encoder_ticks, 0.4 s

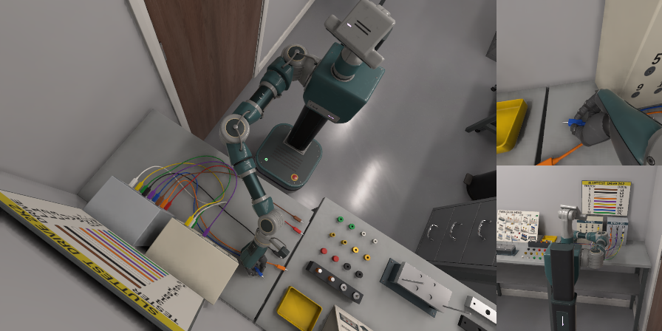R joints 87 8 -99 69 -136 54 -58, 727 132 13, 28 53 -80, 88 -47 -1, 0, tips 17 35 123, 17 57 125, 6 43 66, -10 40 58, -21 40 53. Torso joints 598. Base. Camera 704 -1 1003, -28 -11 -95, -55 84 6
3037,2143,921,2829,495,2658,1382,0,17,35,123,17,57,125,6,43,66,-10,40,58,-21,40,53,598,0,0,2048

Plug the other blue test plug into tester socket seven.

3036,2102,924,2797,498,2667,1386,1,16,44,120,18,47,122,6,45,63,-11,42,56,-21,41,51,598,0,0,2048
